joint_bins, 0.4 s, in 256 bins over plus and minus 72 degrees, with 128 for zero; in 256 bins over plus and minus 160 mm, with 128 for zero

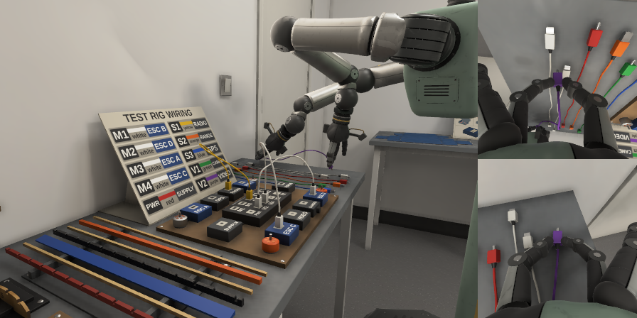R joints 80 -3 -109 64 -43 -45 -131, 717 94 37, 75 5 -66, 12 -99 6, 10, tips 0 -15 146, 23 103 129, 0 13 144, -23 102 130. L joints 101 17 -115 130 -70 -16 128, 384 63 65, 19 -1 -98, -30 95 -7, 10, tips 0 16 146, 23 -102 129, 0 -12 144, -23 -102 130. Torso joints 721. Base. Camera -212 1071 317, 72 -66 -21, -67 -74 0

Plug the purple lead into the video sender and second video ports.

135 128 147 113 92 159 124 0 128 128 128 128 128 128 128 128 128 128 128 128 144 110 128 134 127 128 127 0 128 128 128 128 128 128 128 128 128 128 128 128 128 128 128 128
